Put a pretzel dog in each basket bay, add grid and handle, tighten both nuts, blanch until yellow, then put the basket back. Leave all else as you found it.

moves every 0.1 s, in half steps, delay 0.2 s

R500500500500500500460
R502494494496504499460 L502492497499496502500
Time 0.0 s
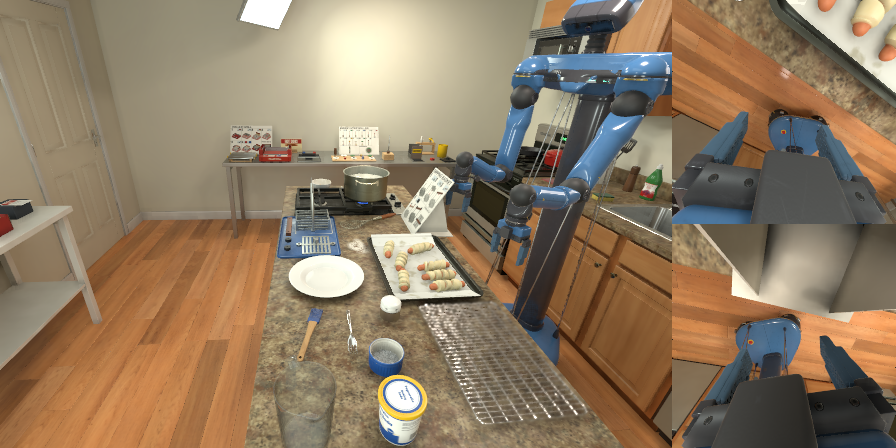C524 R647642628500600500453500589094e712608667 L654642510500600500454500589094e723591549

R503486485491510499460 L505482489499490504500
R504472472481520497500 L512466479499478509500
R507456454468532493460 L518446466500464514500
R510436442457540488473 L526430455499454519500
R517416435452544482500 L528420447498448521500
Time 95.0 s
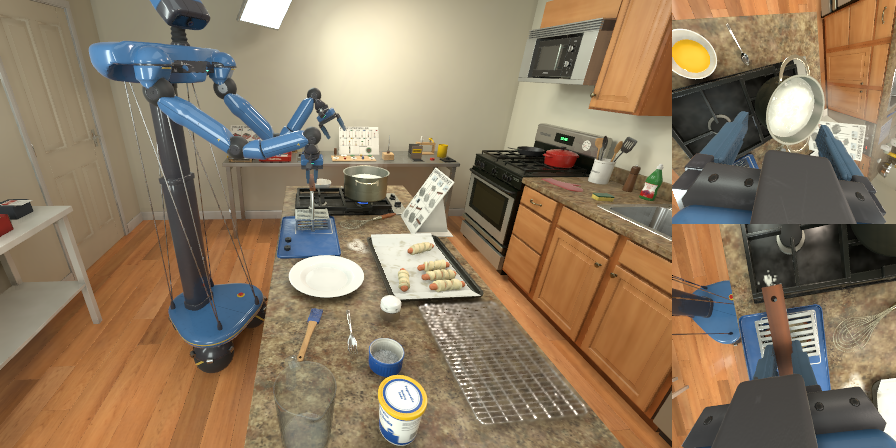C524 R473612624496595532599500512023e397571607 L502574721553585504581450469094e418585715

R498498499496500499500
R498498499496500499500
hold
hold
R497498501
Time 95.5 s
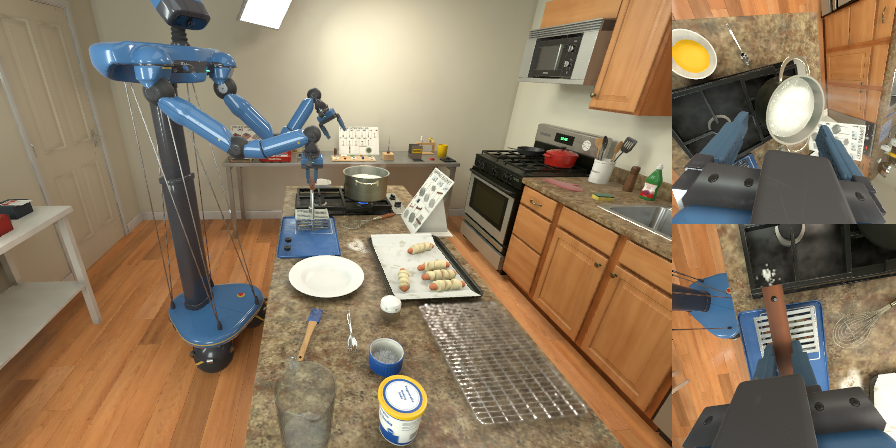C524 R473612624497596526599500512023e397571608 L502574721553585504581450469094e418585715

hold
R497500501
R497502501
R497506501
R497508498
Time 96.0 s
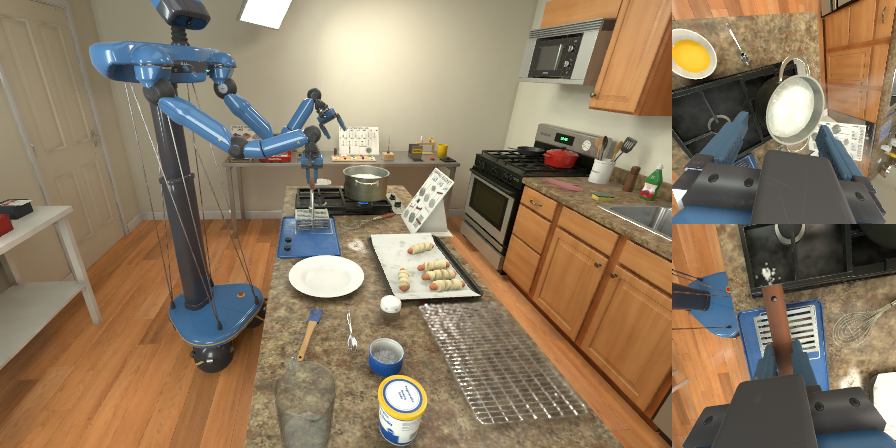C524 R473612624497597526599500512023e397571608 L502574721553585504581450469094e419585715

R497508498
R498510499
R498510499
R498508499
R498506499
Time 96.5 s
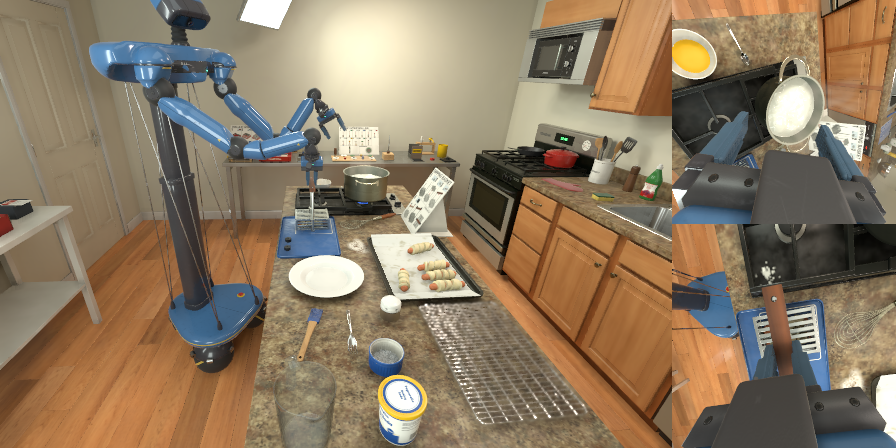C524 R473615624496597526599500512023e396572608 L502574721553585504581450469094e418585715

R497506501
R497504501
hold
R498502499500500500500
hold
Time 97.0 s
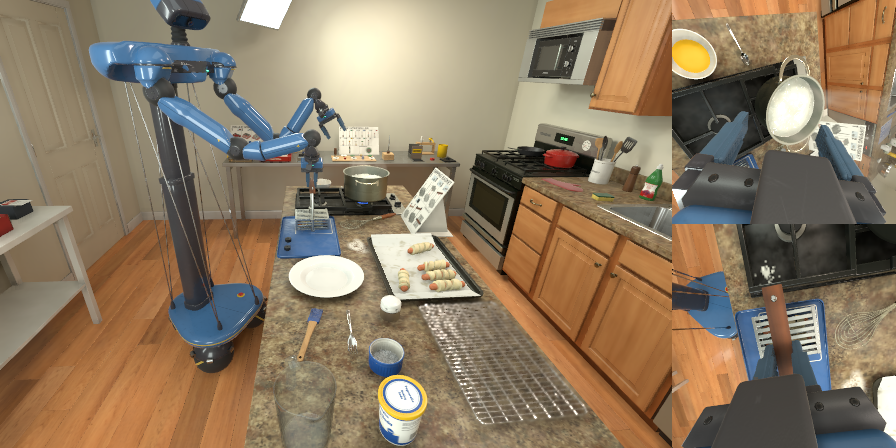C524 R473616624497596526599500512023e396572608 L502574721553585504581450469094e418585715

hold
R500498500500500500500
hold
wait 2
R500498500500500500517
hold
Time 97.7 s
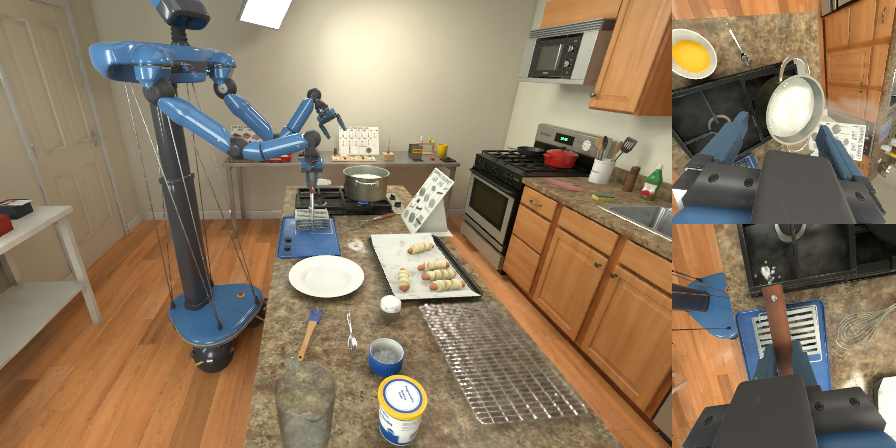C524 R473616624496596527599500512023e396572608 L502574721553585504581450469094e418585715

hold
hold
hold
hold
R497496501
R497482501
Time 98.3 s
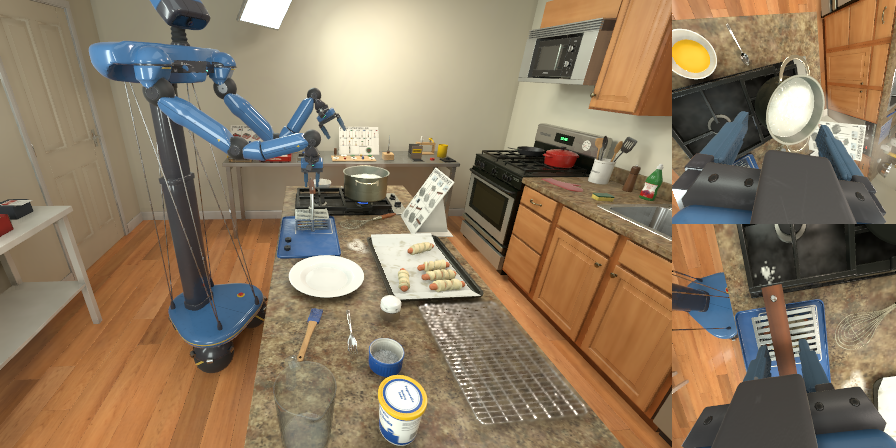C524 R473616624496596527599500512040e396572608 L502574721553585504581450469094e418585715

R498466496500502500497
R500450486500506500500
R499450468501516503500
R498468438503530507500
R496490413503542509500
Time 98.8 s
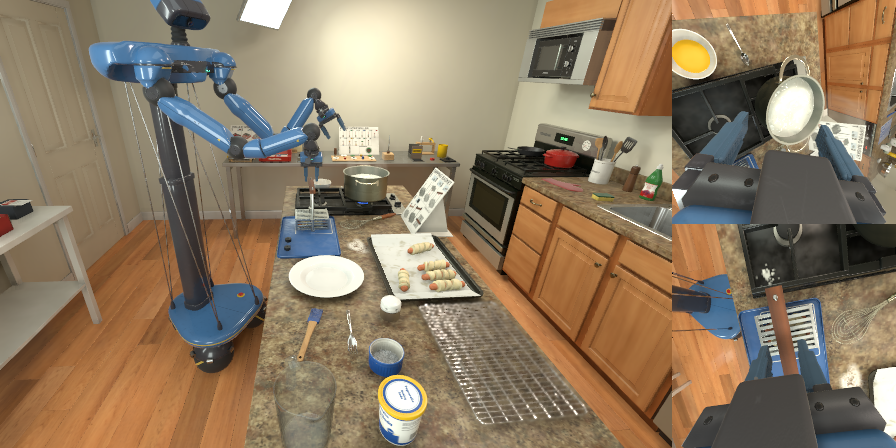C524 R473608621498596527600500508037e397571607 L502574721553585504581450469094e418585715

R494510400503548509500
R491526398502550508500
R487544405496546509500
R485558415490542508500
R482570423488538507500
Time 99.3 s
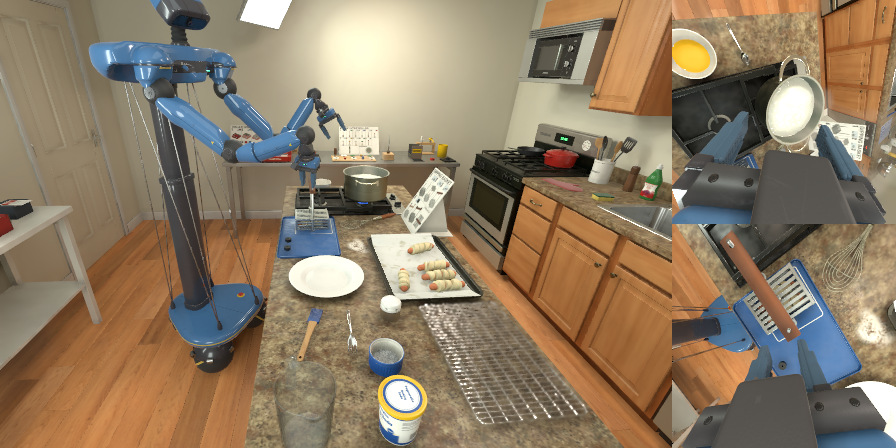C524 R471609596502596529594508466037e395572595 L502574721553585504581450469094e418585715

R478574425487536506500
R473578429487532506500
R469580431485528504500
R463580432484526506500
R460578437484524506500
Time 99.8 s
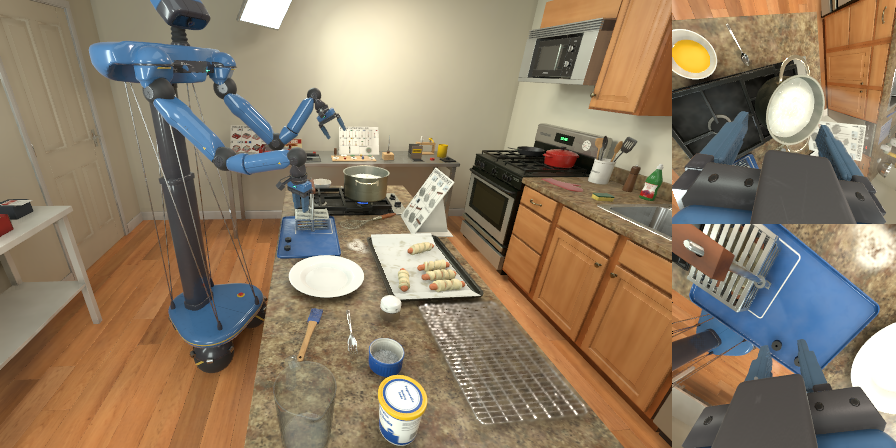C524 R465630575504598517576509436037e388579589 L502574721553585504581450469094e418585715

R458574441482522505500
R460566449483518503500
R470546466488514504500
R482526481493508503500
R491512492
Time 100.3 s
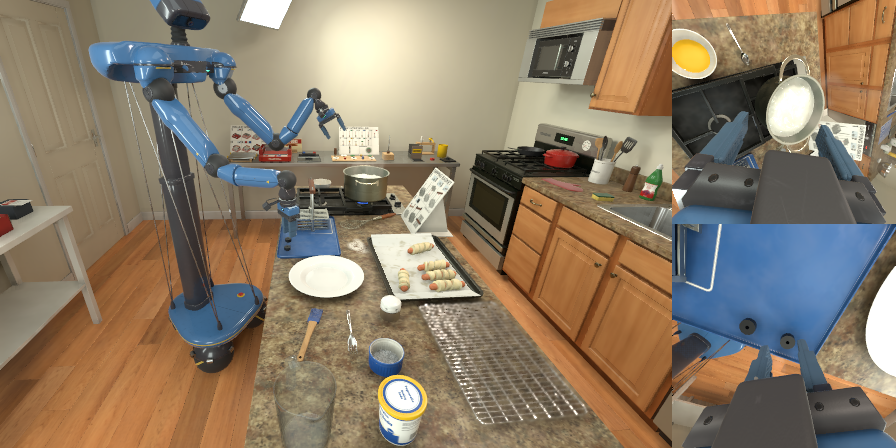C524 R454650559501600502561501421037e380586586 L502574721553585504581450469094e418585715

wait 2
R500498500
hold
R500504500
R498518499
R498532499
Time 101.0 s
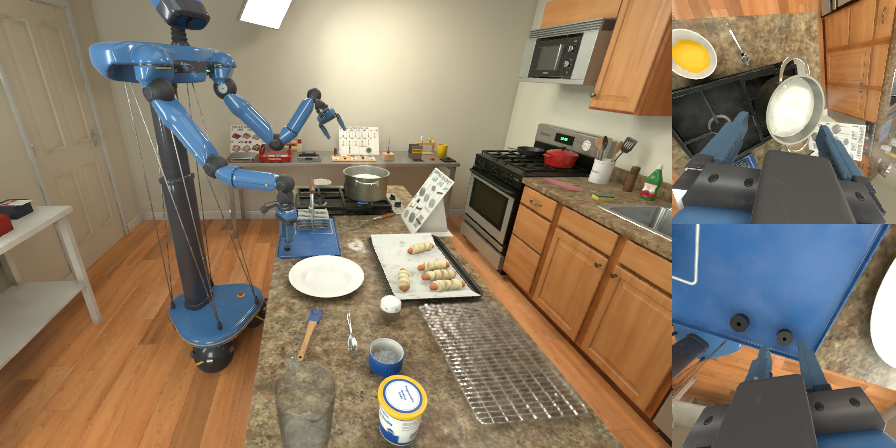C524 R453653557500600500559500419037e378586586 L502574721553585504581450469094e418585715

R498540499
R498542499498500499500
R499536502
R499526502
R500512500
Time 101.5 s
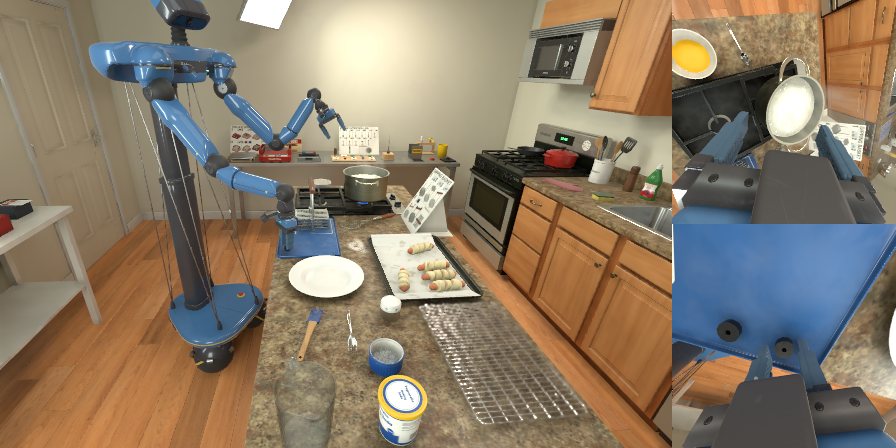C524 R452662557500600500559500419037e380585586 L502574721553585504581450469094e418585715

hold
hold
R500500500500500500478
hold
hold
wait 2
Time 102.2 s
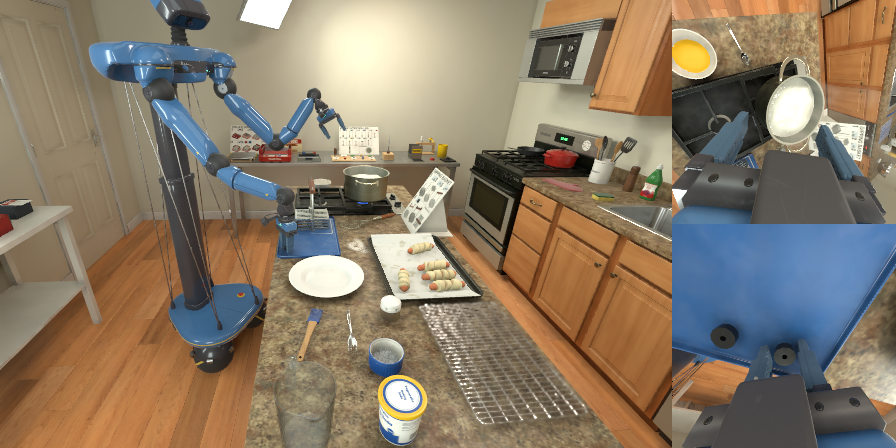C524 R452665557500600500559500419037e381584585 L502574721553585504581450469094e418585715

hold
hold
R497486501
R497470501
R506450506500490500500
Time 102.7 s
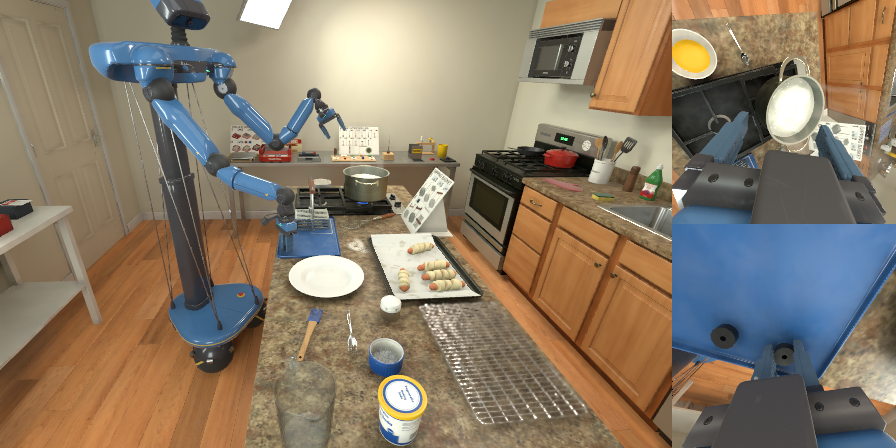C524 R452665557500600500559500419026e381584585 L502574721553585504581450469094e418585715

R513430516501476498500
R525420531501456496500
R534420547502436494500
R536418558500426493500
R534416561500422493500
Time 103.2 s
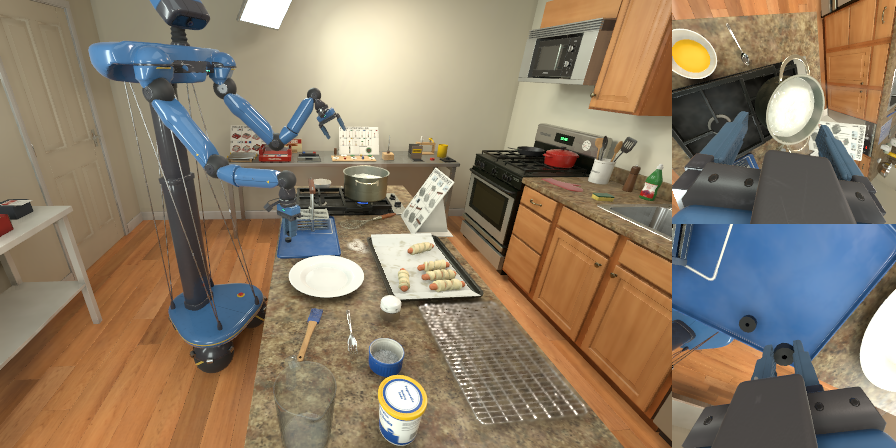C524 R456648562503600500578498437026e379587588 L502574721553585504581450469094e418585715

R525418563498420492500
R520418564498420492500
R516424566497420493500
R515428568496420495500
R514434572495420497500
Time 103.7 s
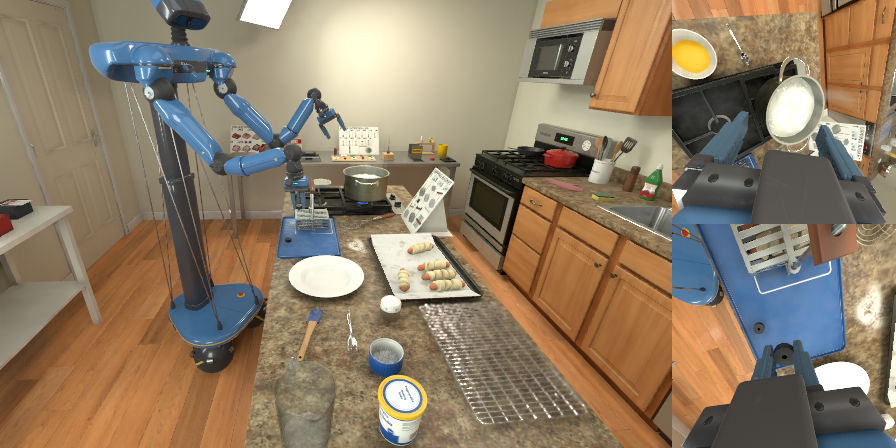C524 R464624580509600503599490508026e382585594 L502574721553585504581450469094e419585715

R517442576493420500500
R521462577492428504500
R524480572491440511500
R519492554492458512500
R513498535496474507500
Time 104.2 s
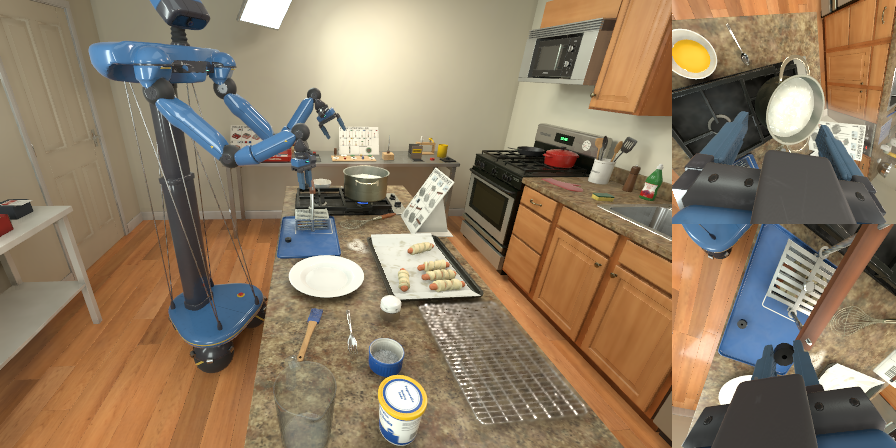C524 R469610600506600503568494573026e390579602 L502574721553585504581450469094e418585715

R506500516498488503500
R501498506499496502500
hold
hold
R506502494
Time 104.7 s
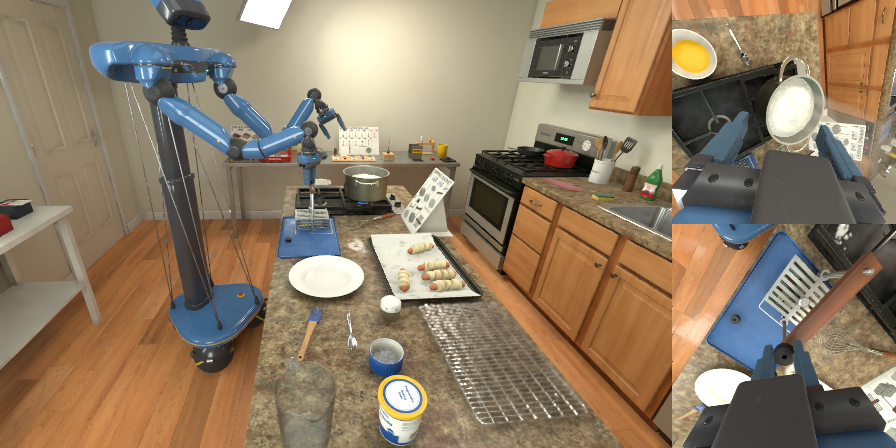C524 R472609607500600500554500584026e395573607 L502574721553585504581450469094e418585715

R512502489
R516502487
R515502488
R507500493
R502498497
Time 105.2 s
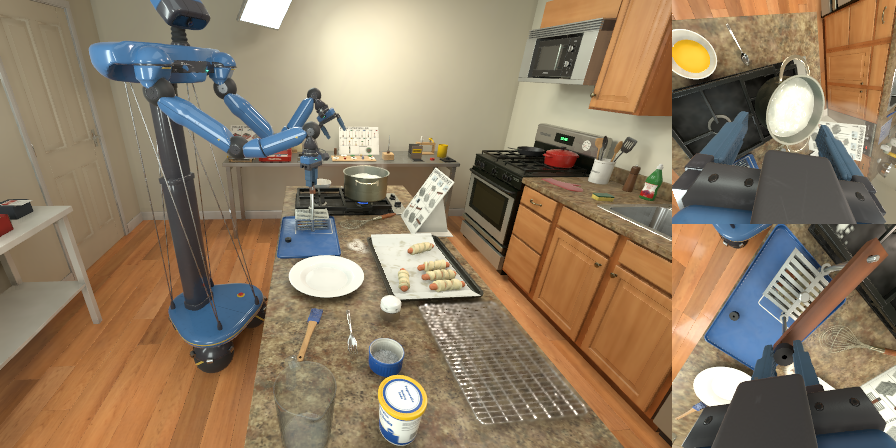C524 R475610605500600500554500584026e397571606 L502574721553585504581450469094e418585715

hold
hold
hold
R500502500
R500504500
R500506500
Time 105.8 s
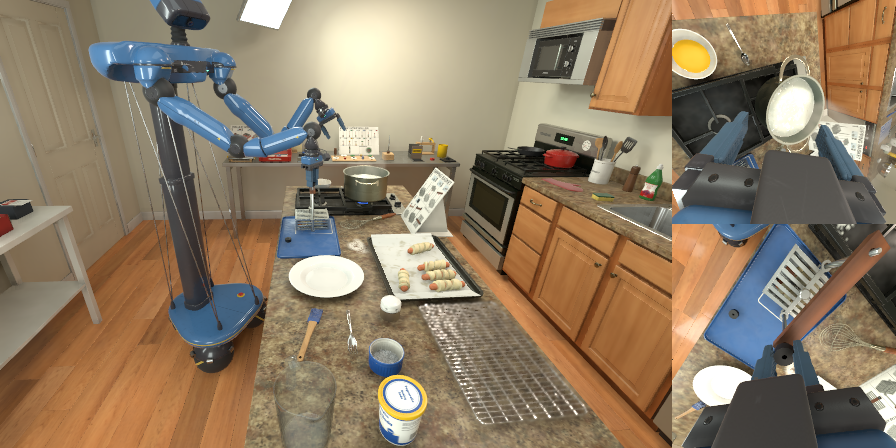C524 R475610604500600500554500584026e398570606 L502574721553585504581450469094e418585715

R500506500
R499506502
R499508502
R498508499
R501506498
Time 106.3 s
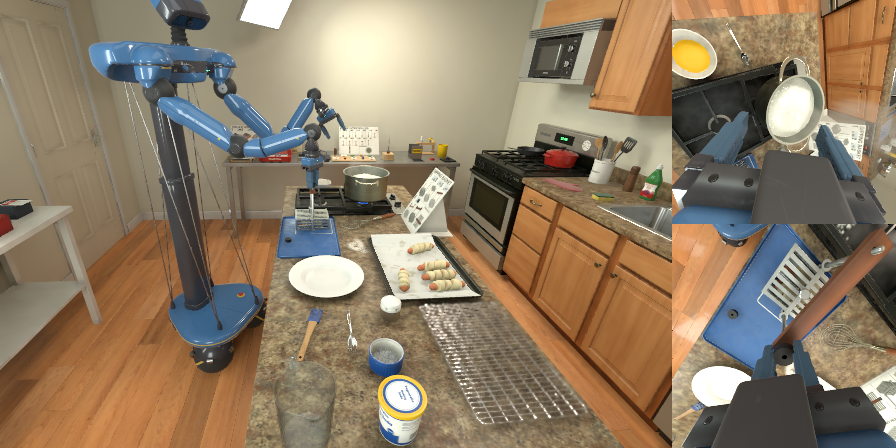C524 R476611604500600500554500584026e398570606 L501574721553584504581450469094e418585715

hold
hold
hold
hold
R500502500500522500500
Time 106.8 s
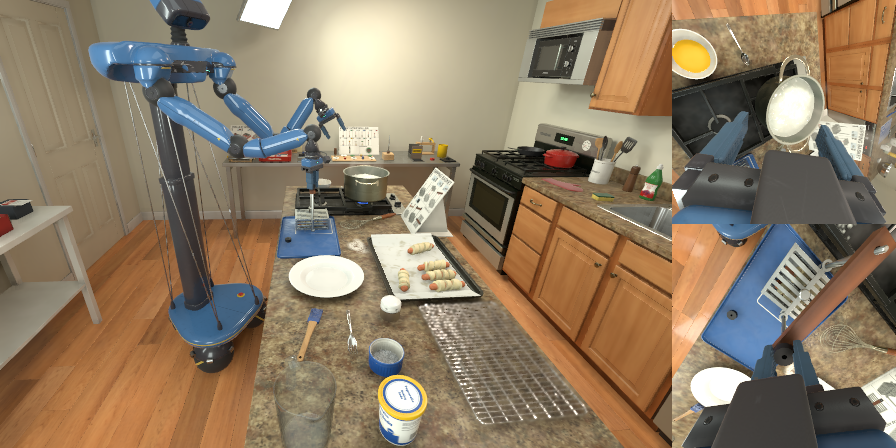C524 R476613604500600500554500584026e398570606 L501574721553584504581450469094e418585715

R500502500500546500500
R500502500500572500500
R500502500500592500500
R500502500500600500500
R500502500500602500500
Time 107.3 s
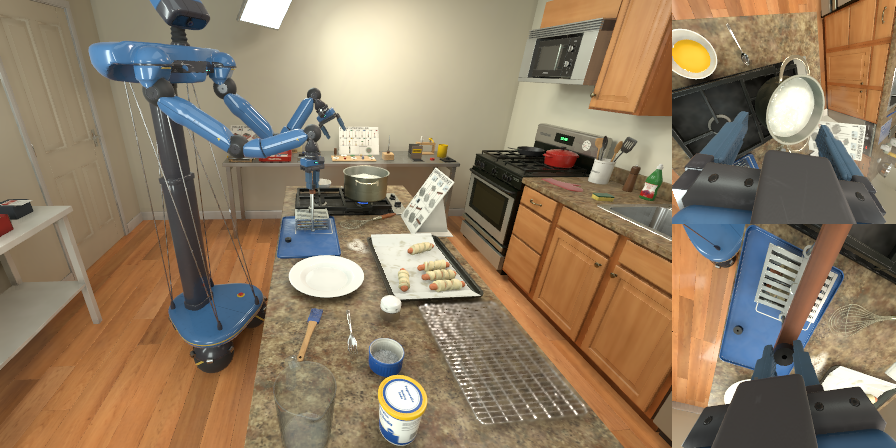C524 R476613604500600500584500555026e397570606 L501574721553585504581450469094e418585715

R500502500500602500500
R500502500500602500500
R500502500500602500500
R500502500500604500500
R500502500500604500500
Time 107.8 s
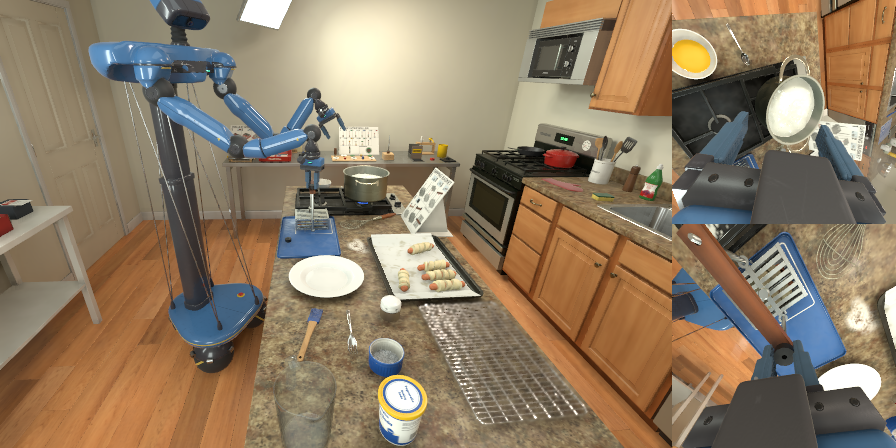C524 R476613604500600500592500462026e397570606 L501574721553585504581450469094e418585715

R500500500500602500500
R500500500500602500500
R500500500500602500500
R500500500500602500500
R500500500500602500500
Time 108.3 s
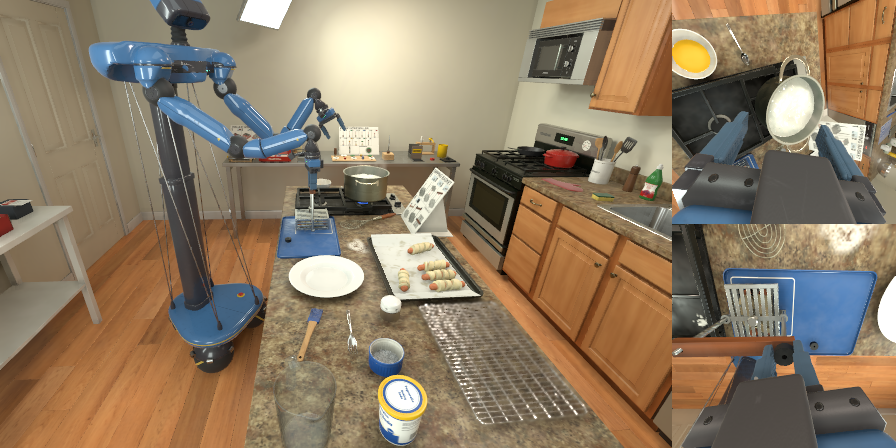C524 R476613604500600500520500402026e397570606 L502574721553585504581450469094e418585715

R500500500500602500500
R500500500500600500500
R500500500500600500500
R500500500500602500500
R500500500500602500500
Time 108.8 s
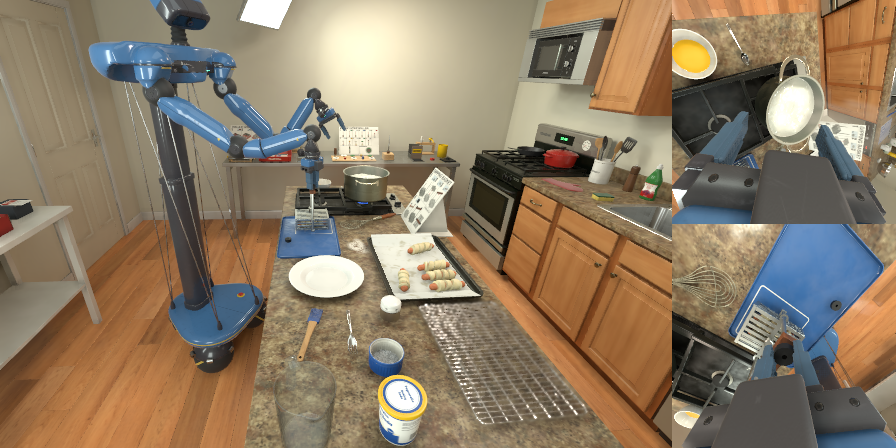C524 R476613604500600500430500429026e397570606 L502574721553585504581450469094e418585715

R500500500500602500500
R500500500500602500500
R500500500500600500500
R500500500500602500500
R500500500500602500500
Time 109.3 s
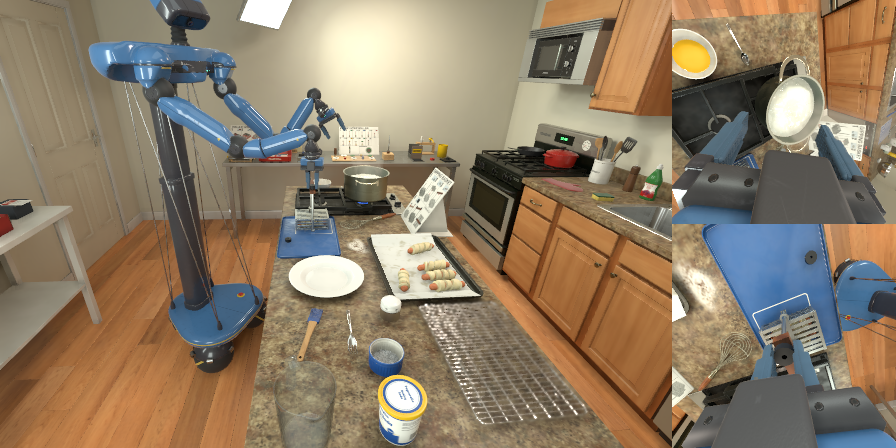C524 R476613604500600500402500518026e397570606 L502574721553585504581450469094e418585715

R500500500500600500500
R500500500500598500500
R500500500500580500500
R500500500500556500510
R500500500500530500509
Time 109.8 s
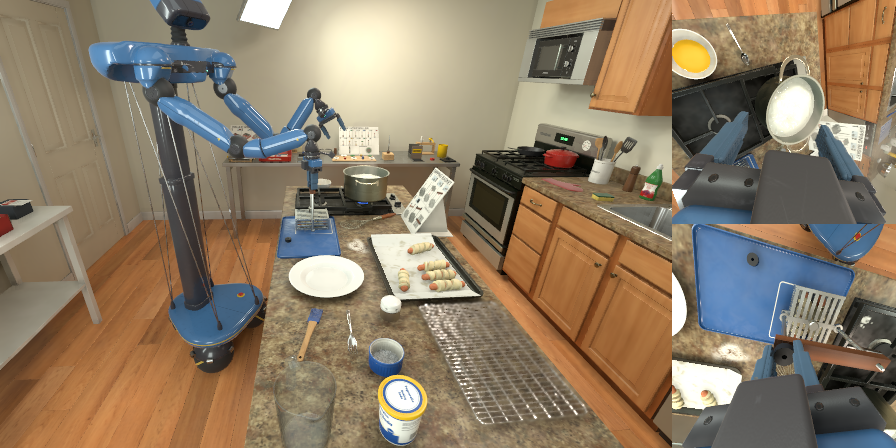C524 R476613604500600500457500590026e397570606 L502574721553585504581450469094e418585715

hold
hold
hold
hold
R497498501501498498500
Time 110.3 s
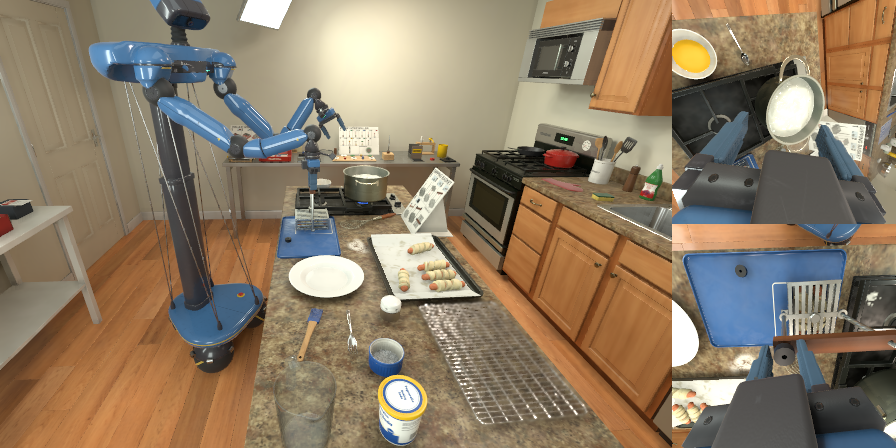C524 R476613604500600500475500597035e397570606 L502574721553585504581450469094e418585715

R497498501501484498500
R498500499500466500500
R498500499499436502500
R500500500500406500500
R500500500500394500500
R498500499500394500500
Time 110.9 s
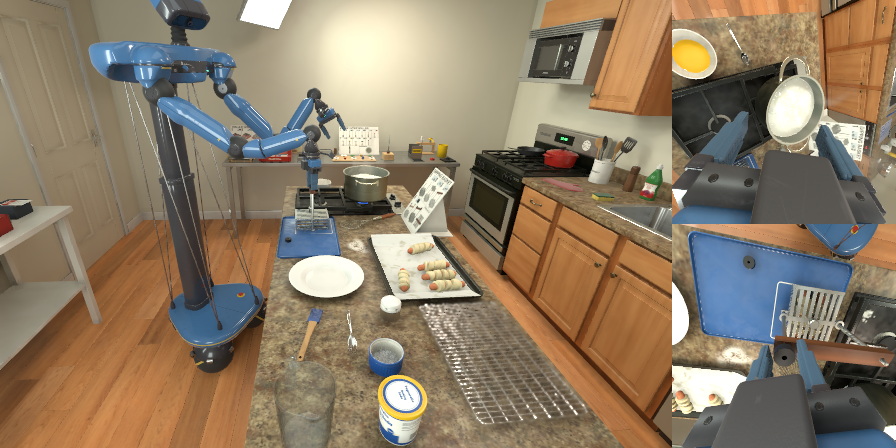C524 R475613604500600500449500586035e397570606 L502574721553585504581450469094e418585715

R499498502500394500500
R499498502500394500500
R500498500500392500500
R498500499500392500500
R500500500500394500500
